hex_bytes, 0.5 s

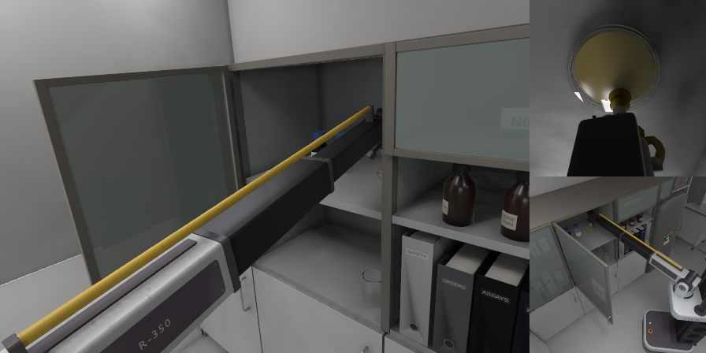R 390 369 1100, 10 98 14, 77 1 -64, 40. Camera 1504, -3 30 95, 100 9 0

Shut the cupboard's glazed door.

7B87CE7347DC9C5823000
